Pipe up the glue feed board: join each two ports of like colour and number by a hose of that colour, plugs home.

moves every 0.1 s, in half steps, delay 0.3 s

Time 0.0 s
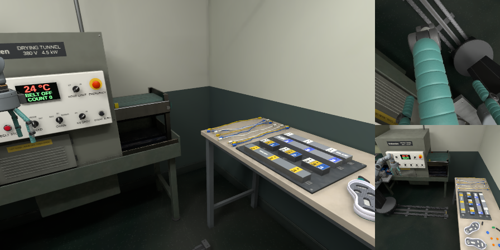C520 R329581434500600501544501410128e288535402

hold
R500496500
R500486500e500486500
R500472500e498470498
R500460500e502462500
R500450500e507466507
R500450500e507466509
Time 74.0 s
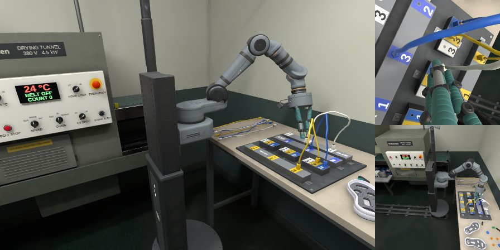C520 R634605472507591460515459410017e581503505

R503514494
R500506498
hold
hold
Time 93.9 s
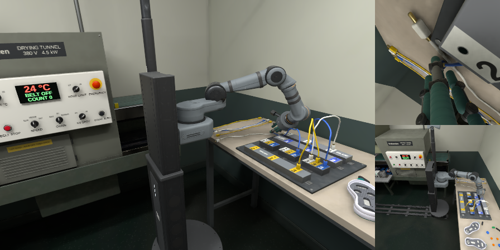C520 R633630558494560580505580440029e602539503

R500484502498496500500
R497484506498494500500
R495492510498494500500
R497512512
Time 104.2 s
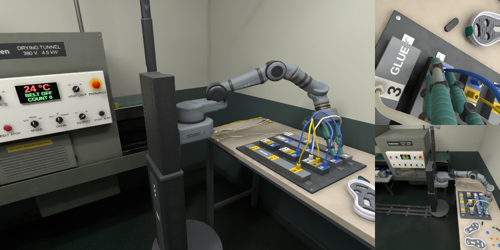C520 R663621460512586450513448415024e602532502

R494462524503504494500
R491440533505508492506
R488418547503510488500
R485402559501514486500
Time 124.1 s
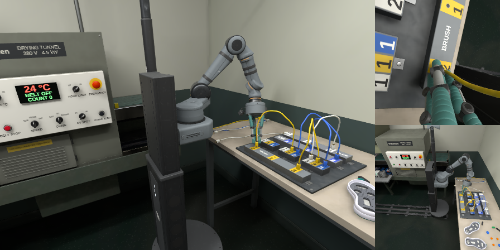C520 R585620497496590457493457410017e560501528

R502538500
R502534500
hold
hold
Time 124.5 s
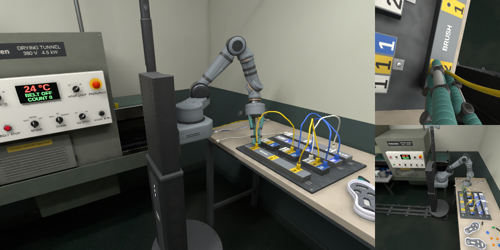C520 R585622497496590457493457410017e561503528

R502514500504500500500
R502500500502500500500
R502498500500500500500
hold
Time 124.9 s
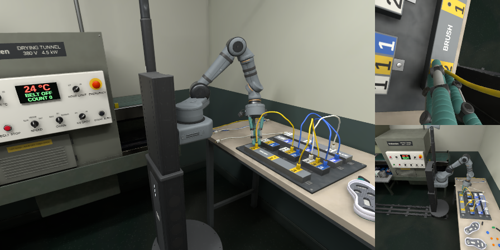C520 R585622497496590456493456411017e562503528

hold
hold
R500496500500500500510
R500496500500500500507
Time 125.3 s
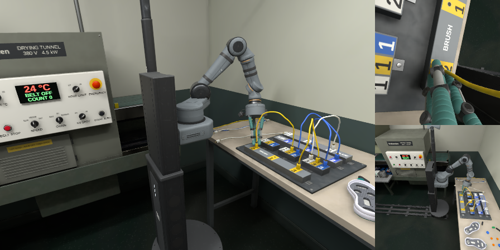C520 R585622497495590456493456411016e561503528

R500498500
hold
hold
R502492504500502498500
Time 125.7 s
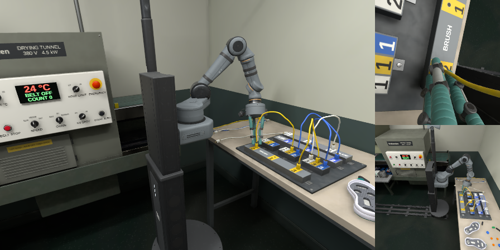C520 R585621497495590456493456411024e561503528

R501482508
R500462518502502496500
R502442528505504492506
R502420540507504493500
R504402549510502495500
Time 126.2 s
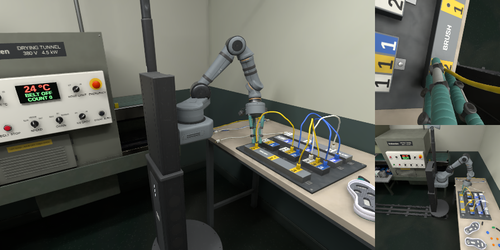C520 R585620498496590456492456411024e560502529

R503390554518496498500
R503388556526494500500
R517404562535504491500
R536430565540520481500
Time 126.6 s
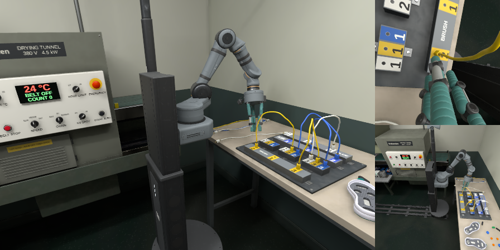C520 R585603506500592461488461409030e545492530

R551462559542536474500
R558490547541546471500
R563510538539552471500
R563520534537552471500
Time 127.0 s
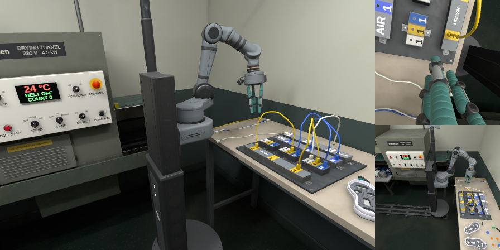C520 R589582519506598484482485403030e530487526

R563528534535554471500
R565534532533556471500
R564538530527554472500
R558540525518550474500
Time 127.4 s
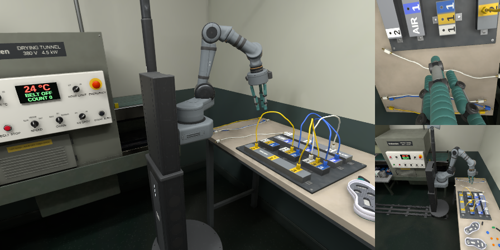C520 R601583528525597507450519415030e530486525

R552542523510546475500
R546542520504542474500
R542544522500538474500
R540544526500536472500
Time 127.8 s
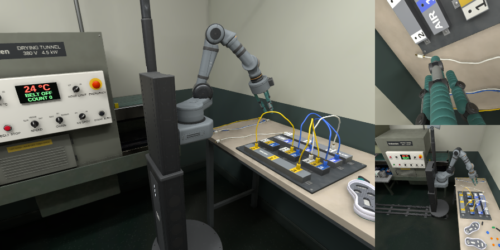C520 R615591535547588511429545446030e535488527

R539546536501532468500
R534546545505530464500
R529546555507524462500e527588577
R525548560509518461500
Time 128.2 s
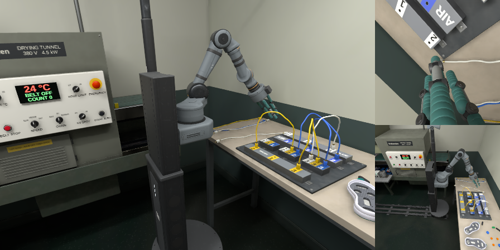C520 R624600540563578497426559468030e544495536

R523554554511516463500
R528562545515512467500
R530564529514508475500
R527560514512506481500
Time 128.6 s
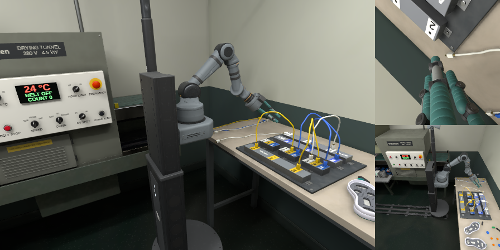C520 R630610551580559488439578484030e550512551

R522544504509504489500
R514530499507500495500
R506514499
R502506500500500498500
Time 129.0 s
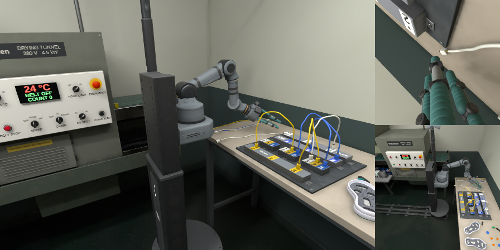C520 R636622558588545486455589497030e556533560

hold
hold
R520504496506498501496
R541508494510496501500
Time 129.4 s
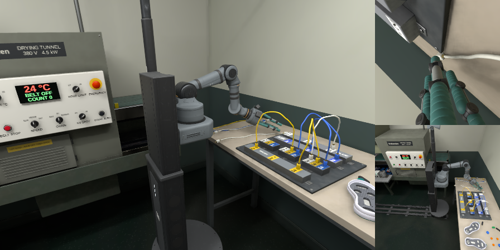C520 R638626557590542487457590499030e558538560

R551512490510498499500
R547512494508498499500
R532518497
R518520496
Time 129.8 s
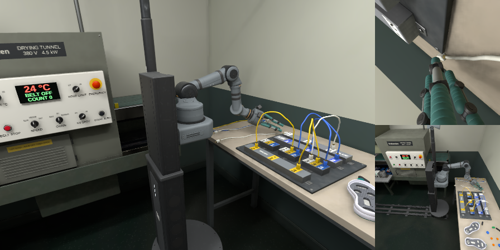C520 R642627557590543489457590502026e561539558

R506514499
R502504500
hold
hold
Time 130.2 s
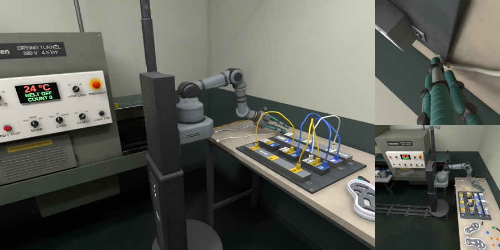C520 R650631556590543491458590505026e566544555

R500504500502500500495
R500506500
R500508502
R500506502500498500496
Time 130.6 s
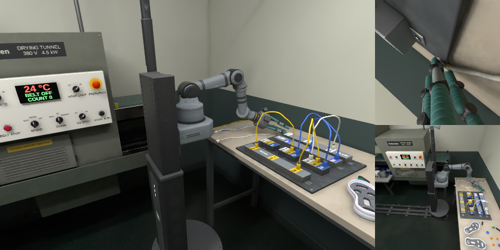C520 R650631556590542492458591505025e566544555

R500506502
R500502500500500502482
R500494500502502502500
R500482500506502505500
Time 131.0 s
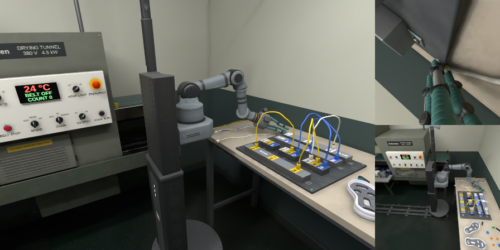C520 R650632556590542492458591505018e566545555

R500460498513504509500
R501446494523506516500
R503452494534512525500
R505464492543518532500
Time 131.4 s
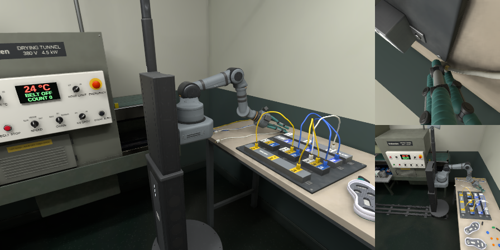C520 R650629556589545493456589508017e566542555

R505482492549524534500
R505496490549526536500
R507502489545526538500
R505502486541522540500
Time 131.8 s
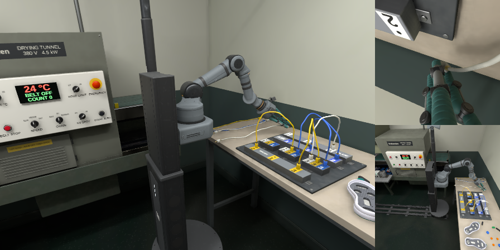C520 R651620555578562498442573536016e564525549

R506498482535516539500
R502494474531508539500
R503486470525496536500
R501480468521486532500
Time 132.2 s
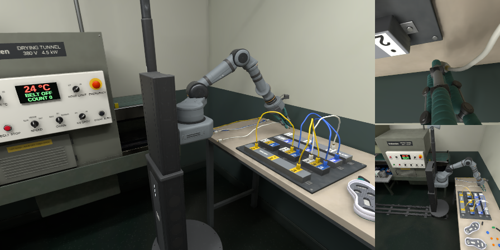C520 R651621552558581508435539565016e569517540

R497476462519484532500
R498472458519488532500
R498468458519498536500
R498468458515510539500
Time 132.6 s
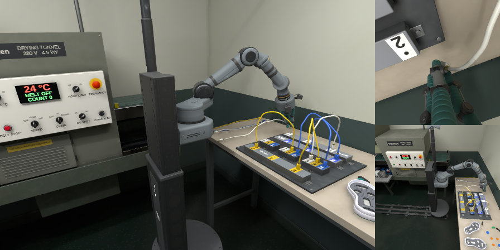C520 R651617546534591524426510567016e577516528

R498470460510520541500
R499472462508526543500
R497486470506528543500
R496502476505526539500
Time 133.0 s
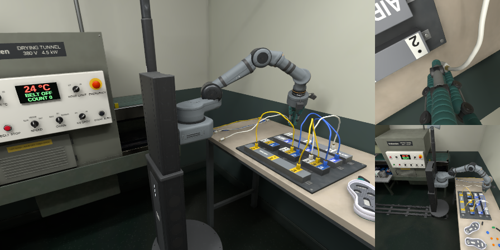C520 R650610537509594534429482568016e588517515

R495522488503520532500
R494534495502514526500
R496534502503508516500
R498526504501504508500
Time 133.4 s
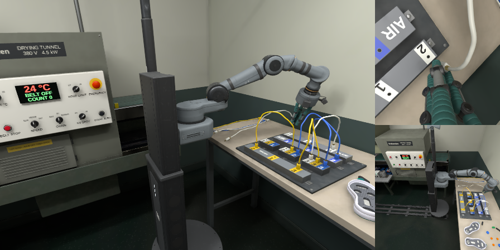C520 R650608531489592537451462579016e599526506

R498514502
hold
hold
hold
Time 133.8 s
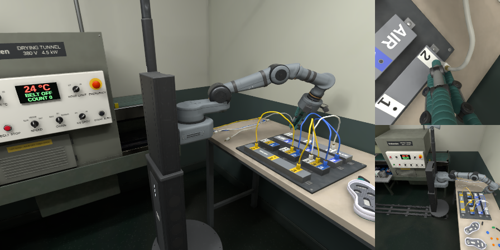C520 R649615531480590539460456581016e606536502

hold
R502512500502500498500
R502524500
R500524500502502498500
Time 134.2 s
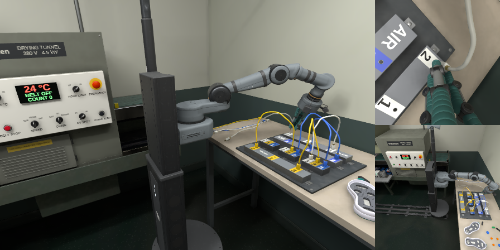C520 R649615531481590539460457581016e606536502

R500520500
R500518500
R500520500
hold
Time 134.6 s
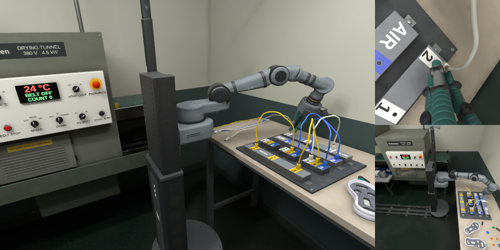C520 R649619531482590540460456580016e606538502

hold
hold
R500512502483500492500
R500516502467500485500
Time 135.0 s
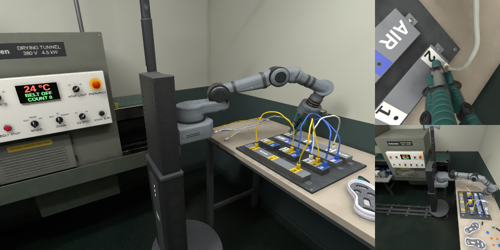C520 R649621531482589541460455580016e606539502

R500516502458500480500
R502516500459500482500
R502522500475498492500
R502528498
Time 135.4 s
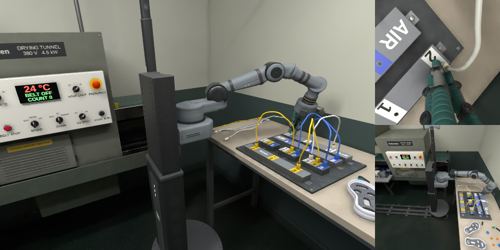C520 R649622531489595528458470586016e603534508

R502538498
R502546498
R502546498
R502542500
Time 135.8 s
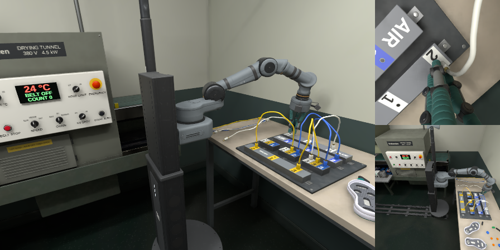C520 R649621531495599516457483589016e598529517

R502538500
hold
hold
R502518500498500500510
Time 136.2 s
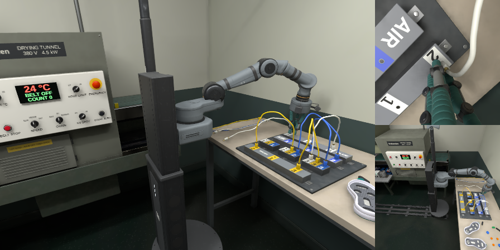C520 R649623531495599516456483588016e598530517

R502500500504500502507
R499478506527500514500
R497460510546500522490
R500470500537500517500
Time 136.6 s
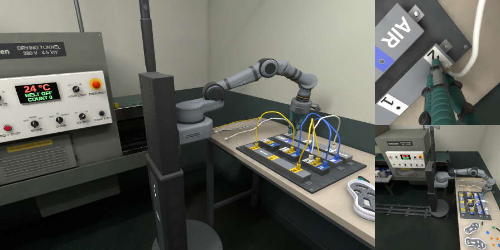C520 R649624531494598517457482588021e598530516

hold
R497496508
R497498506502500500487
hold
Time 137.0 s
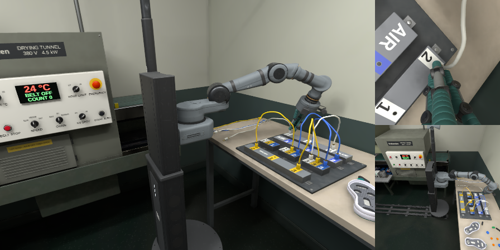C520 R649618531483591538460458581013e604535505

R503506494
R502516498
R502528498
R502534498498500500500
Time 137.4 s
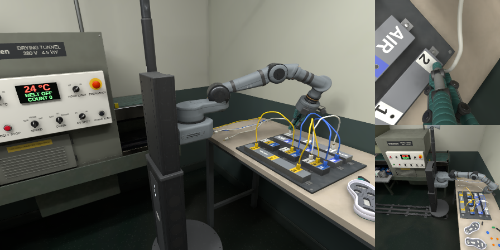C520 R648617533482590540460457581008e604535504

R502540498
hold
R502540498
hold
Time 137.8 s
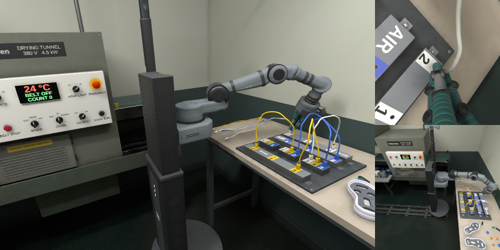C520 R648618533483589541460455580007e605536503

hold
hold
R502520500498500500500
R502502500500500500500
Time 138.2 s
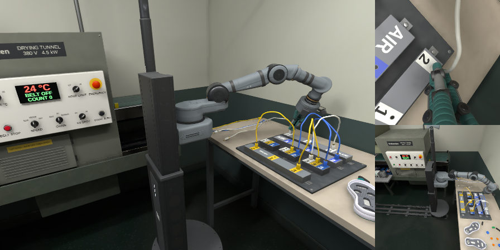C520 R648618533483589542460455580006e605536503

R502498500
R502498500
hold
hold
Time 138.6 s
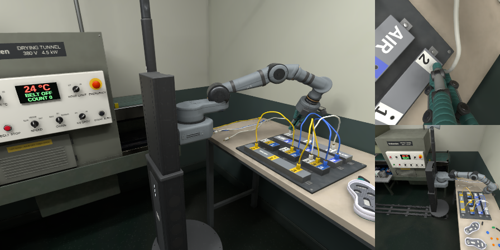C520 R648617532483589542460455580006e604535503

R500498500500502500517
hold
R500500500
hold
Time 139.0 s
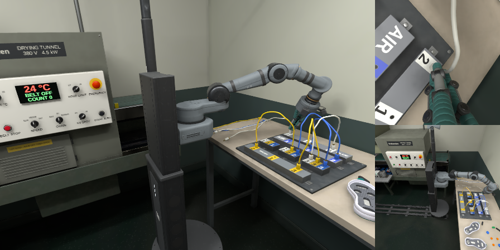C520 R648617533483589542460455580006e604535503

hold
hold
R500500500
R502492496500496498500
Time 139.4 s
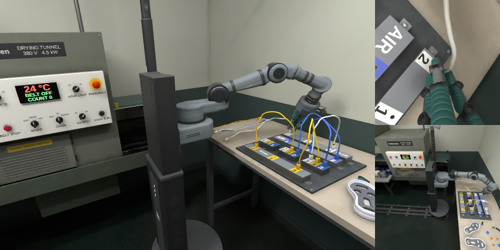C520 R648617533483589542461455580023e604534503

R503484490502492496500
R506468482503484494500
R508456475505474490506
R509454469505460484500
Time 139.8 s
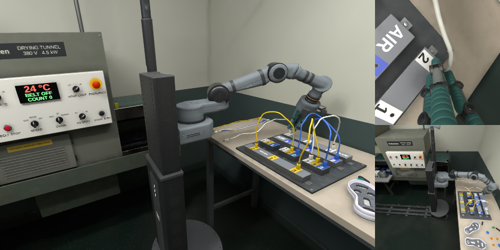C520 R649616532483589542459455580023e604534503

R505460466508448479500
R500474472508440473500
R496488476508440473500
R494498481508440473500
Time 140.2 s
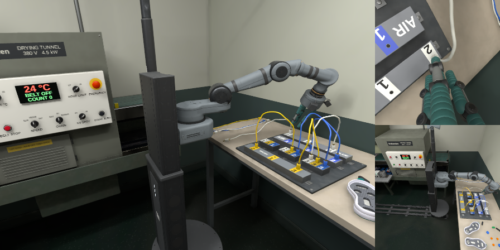C520 R650607526482590541437458566029e605532499

R492506481508440473500
R489512483508438473500
R485512485508438473500
R481510484508438475500
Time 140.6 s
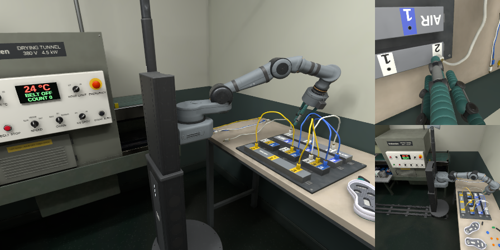C520 R649605521483591539408471528029e604529495

R477508484510438477500
R471504483510438481500
R465500483512438483500
R458494480515436485500
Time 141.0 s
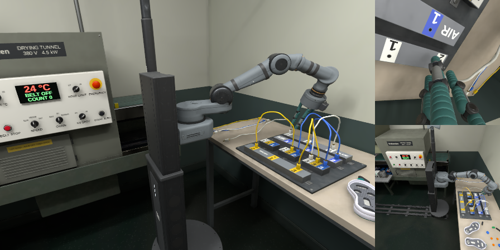C520 R646607518484591537402490481029e602524493

R452490480517436489500
R444486479519436494500
R436482478522436498500
R431478482526438500500
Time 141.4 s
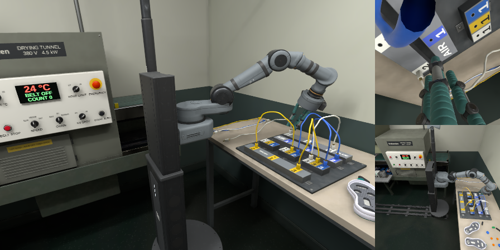C520 R638607514478590537421506439029e599520490

R429480486528440500500
R424484495530440499500
R423488505530440499500
R422496515530440497500
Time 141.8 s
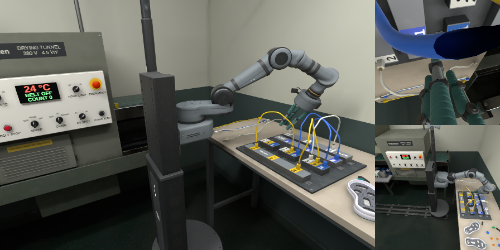C520 R624603509463585539457521412029e598517486

R425502526533440495500
R425508536533442493500
R426512544533442493540
R427518550533442491540
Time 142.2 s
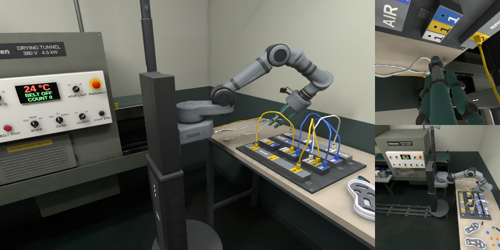C520 R608601511449577537498542409029e596514485

R429522552535442491540
R438524549535446493540
R446528541537450493533
R457528532535456495500
